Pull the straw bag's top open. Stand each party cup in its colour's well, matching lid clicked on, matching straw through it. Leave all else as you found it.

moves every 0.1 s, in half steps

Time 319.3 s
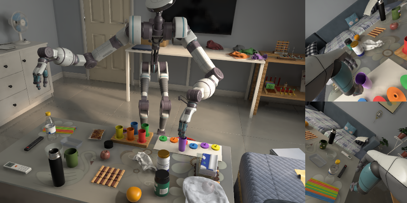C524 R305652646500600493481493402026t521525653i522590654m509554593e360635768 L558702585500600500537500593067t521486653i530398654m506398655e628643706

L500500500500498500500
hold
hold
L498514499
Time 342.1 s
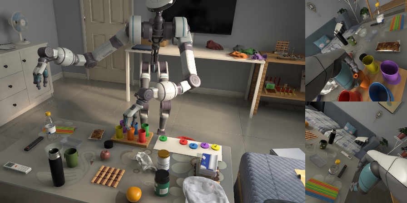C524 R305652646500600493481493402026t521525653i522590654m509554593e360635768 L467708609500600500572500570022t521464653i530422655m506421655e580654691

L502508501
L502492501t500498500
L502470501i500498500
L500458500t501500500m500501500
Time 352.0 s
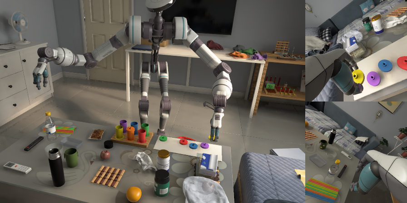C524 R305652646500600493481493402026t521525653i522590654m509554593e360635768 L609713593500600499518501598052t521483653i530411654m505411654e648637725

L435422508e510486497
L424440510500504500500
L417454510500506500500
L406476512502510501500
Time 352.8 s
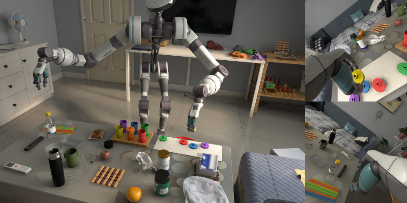C524 R305652646500600493481493402026t521525653i522590654m509554593e360635768 L570700598500600500529500596052t521483653i530411654m505411654e641641720

L393500513502512501500e462518471
L393498511500512500500e457520471
L393500513500512500500e452524474
L393500513499512502500e450522473
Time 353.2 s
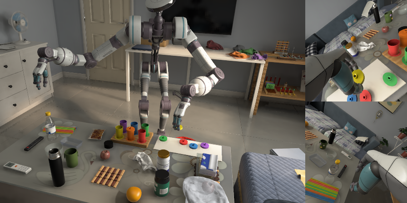C524 R305652646500600493481493402026t521525653i522590654m509554593e360635768 L547700601500600500538500593052t521483653i530411654m505411654e632645713

L394502516500512500500
L394498514500512500500
L393498513500514500500
L393498511499512502500t500488499
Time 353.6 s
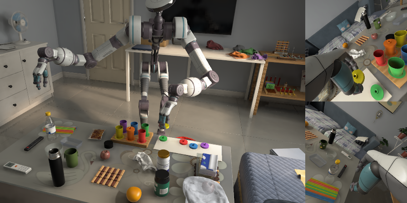C524 R305652646500600493481493402026t521525653i522590654m509554593e360635768 L524700604500600500546500589052t521483653i530411654m505411654e620650707

L393500513499512502500e439514469
L394500514500512500500
L394500514500512500500
L393500513500512500500
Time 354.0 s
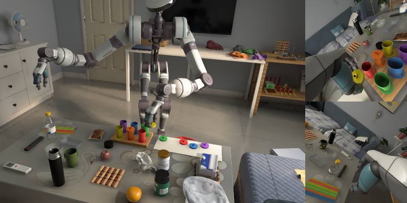C524 R305652646500600493481493402026t521525653i522590654m509554593e360635768 L501700607500600500554500584051t521483653i530411654m505411654e606653701

L393498513500512500500
L394498514500512500500e432504470
L394500514499512502500e431500472
L395500512497512501500
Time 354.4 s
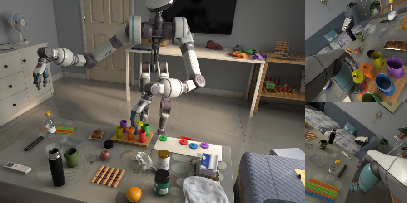C524 R305652646500600493481493402026t521525653i522590654m509554593e360635768 L478700609500600500561500579051t521483653i530411654m505411654e591654695

L393498513497512501500
L394500514500512500500
L399502513500512500500
L412506512500510500500e434492482
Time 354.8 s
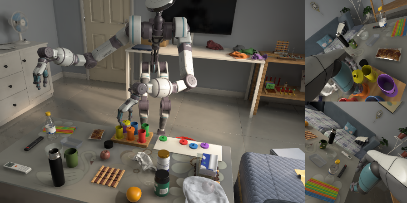C524 R305652646500600493481493402026t521525653i522590654m509554593e360635768 L456701612500600500568500573051t521483653i530411654m505411654e573654691

L431508508500508500500
L454508504499506502500
L473508503
L491504501
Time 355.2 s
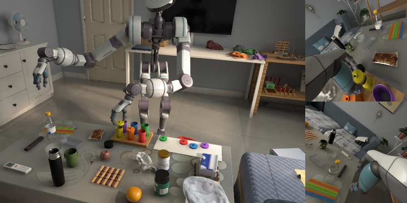C524 R305652646500600493481493402026t521525653i522590654m509554593e360635768 L447702613500600500570500571051t521483653i530411654m505411654e565653689

L497500501
hold
hold
L498510499
L497520501
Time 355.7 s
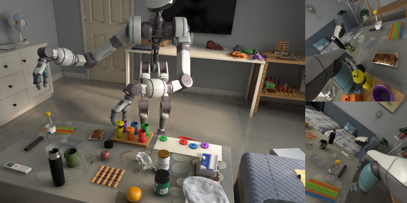C524 R305652646500600493481493402026t521525653i522590654m509554593e360635768 L447703613500600500570500571051t521483653i530411654m505411654e564653689

L497530501
L498530499
L498526499
L498520499
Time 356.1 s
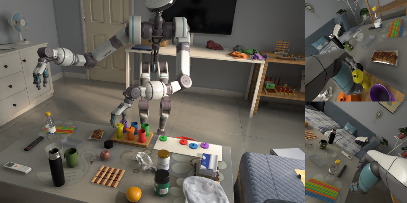C524 R305652646500600493481493402026t521525653i522590654m509554593e360635768 L446709613500600500570500571051t521483653i530411654m505411654e563655691

L500514500
L500510500t500492499i499504499m501503499
Lt500497500i500502500m500501500
L500502500t500501500i500499500m500499500
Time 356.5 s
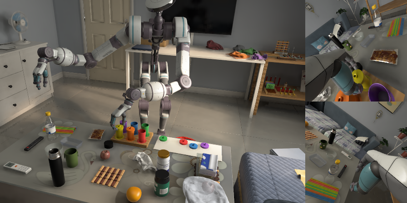C524 R305652646500600493481493402026t521525653i522590654m509554593e360635768 L446711613500600500570500571052t521483653i530410654m506410654e562655691

hold
Lt500501500i500499500m500499500
Lt500501500i500499500m500499500
Lt500503500i500497500m500497500
Lt500504500i500493500m500493500
Lt500502500i500493500m500493500
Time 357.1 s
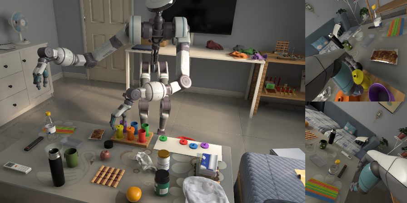C524 R305652646500600493481493402026t521525653i522590654m509554593e360635768 L446711613500600500570500571062t521488653i530404654m505405654e562655691

Lt501499500
Lt501497500
Lt501496500
Lt500497500
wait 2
L500496500
